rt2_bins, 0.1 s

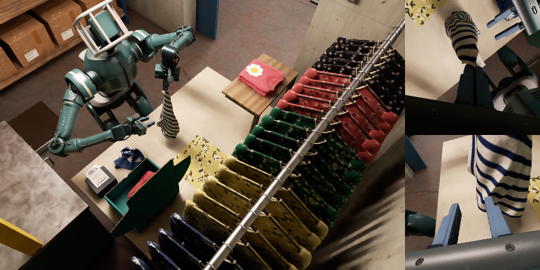R 387 -68 202, -1 88 -47, 100 1 1, 35. L 424 34 408, -7 -15 -99, -77 -62 15, 2. Base. Camera 1176 -590 1501, -34 42 -84, 75 66 3

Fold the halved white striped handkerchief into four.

0 128 128 128 128 128 128 174 128 127 128 128 128 116 254 128 128 128
